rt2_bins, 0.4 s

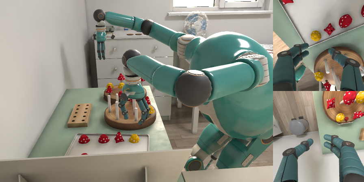R 506 -526 203, -1 0 -100, 29 96 0, 28, tips 0 -23 146, 12 22 146, -12 22 146. L 475 86 91, 0 1 -100, 70 -71 -1, 53, tips 0 36 146, 12 -34 147, -12 -35 147. Base. Camera 677 874 528, -24 -90 -37, -96 27 -1

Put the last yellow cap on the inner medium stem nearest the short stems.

0 128 128 128 128 128 128 199 128 128 128 128 128 128 128 128 128 133 142 111 128 128 150 144 128 128 128 128 128 128 128 128 128 128 128 128
